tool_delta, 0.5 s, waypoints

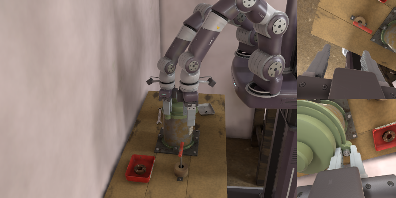R 54 761 1260, 0 100 0, -33 0 -94, 18. L 123 653 1024, 1 100 0, -9 0 100, 66. Base. Camera 1728, -2 48 87, 100 5 0

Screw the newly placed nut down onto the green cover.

R500500500500500524482 L500500500499500500500 B500500500
